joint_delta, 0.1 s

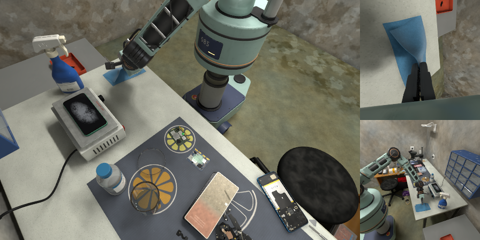R joints -34 65 -39 103 -9 29 22, 554 -110 31, -2 -65 -76, -2 -76 65, 2. Torso joints 129. Camera 805 465 579, -40 -37 -84, -74 66 7

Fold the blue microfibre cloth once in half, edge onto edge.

R452563473474502530554503
